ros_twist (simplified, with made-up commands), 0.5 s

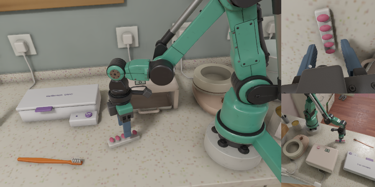R 279 -78 54, 1 0 -100, 24 -97 0, 40. Camera 273 343 461, -9 -81 -58, -99 14 -5

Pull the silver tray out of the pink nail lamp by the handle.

twist: {linear: {x: 0.012, y: 0.004, z: -0.071}, angular: {x: 0.00, y: 0.00, z: 0.00}}
gripper: {position: 0.035}
